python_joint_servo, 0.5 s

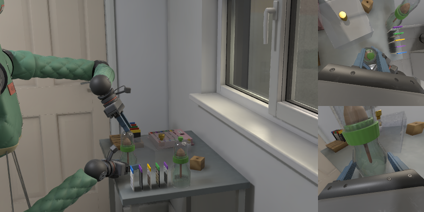R joints -10 21 -21 128 -144 33 -19, 596 -49 37, 73 65 -21, 67 -75 0, 92. L joints 79 30 -89 131 -131 88 80, 598 -51 201, 48 -18 -86, -35 -94 0, 33. Torso joints 708. Base. Camera 312 -1685 709, 24 94 -25, 97 -26 -2
right.servo_j([-0.166, 0.365, -0.369, 2.226, -2.515, 0.583, -0.328])
right.gripper.move(0.092)
left.servo_j([1.371, 0.530, -1.545, 2.292, -2.283, 1.531, 1.390])
left.gripper.move(0.033)
torso.move(0.708)
base.move(0.000, 0.000, 0.000)

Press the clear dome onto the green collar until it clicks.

right.servo_j([-0.183, 0.376, -0.353, 2.258, -2.513, 0.596, -0.318])
left.servo_j([1.387, 0.531, -1.525, 2.301, -2.252, 1.547, 1.390])
left.gripper.move(0.040)
